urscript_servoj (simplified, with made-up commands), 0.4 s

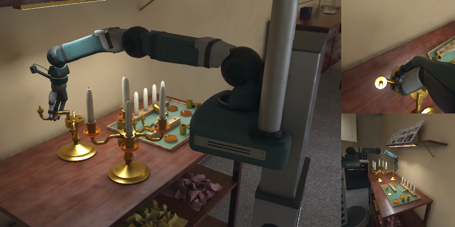R joints 2 79 32 64 78, 773 5 923, -3 59 -81, 18 -79 -59, 4, tips 15 37 124, 23 56 125, 6 56 125. Torso joints 735. Base. Camera -178 981 1503, 38 -83 -40, -90 -43 2
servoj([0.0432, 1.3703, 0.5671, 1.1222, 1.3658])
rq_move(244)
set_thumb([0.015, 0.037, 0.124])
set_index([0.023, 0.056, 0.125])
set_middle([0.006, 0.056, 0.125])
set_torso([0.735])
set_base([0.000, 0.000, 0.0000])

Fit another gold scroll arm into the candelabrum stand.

servoj([0.0426, 1.3754, 0.5712, 1.1134, 1.3665])
rq_move(255)
set_thumb([0.018, 0.056, 0.117])
set_index([0.021, 0.045, 0.121])
set_middle([0.006, 0.047, 0.121])
set_base([0.000, 0.000, -0.0001])
